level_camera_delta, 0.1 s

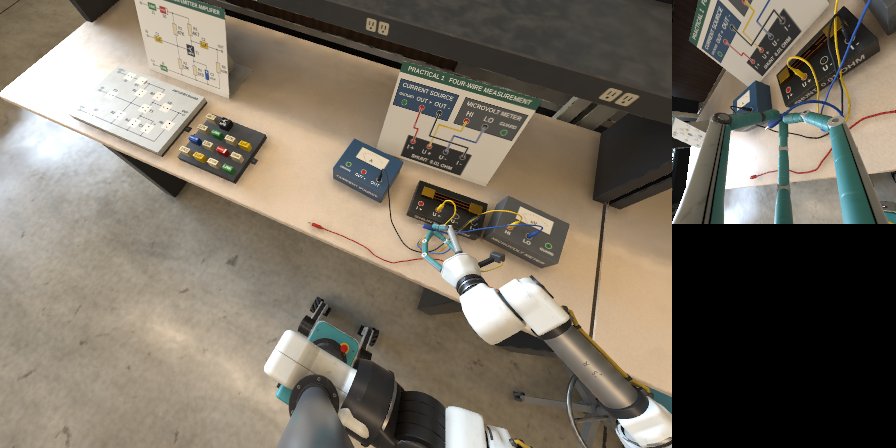R 273 700 248, -5 60 80, 4 80 -60, 5, tips 0 -14 199, 3 3 196, -7 3 198. Base. Camera 849, -1 93 36, 100 1 0

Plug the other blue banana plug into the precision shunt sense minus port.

R533496519513481461495t500518494i497488496m503490497 B500500500
